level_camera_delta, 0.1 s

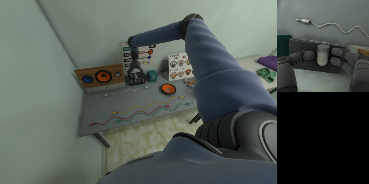R -32 651 828, 1 100 -4, -94 -1 -35, 47, tips 0 -36 159, 15 34 160, -15 34 160. Base. Head -25 48. Camera 765, 0 74 67, 100 0 0

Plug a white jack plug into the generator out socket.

R500500500500500500495t500504500i500495500m500495500 B500500500 E501500
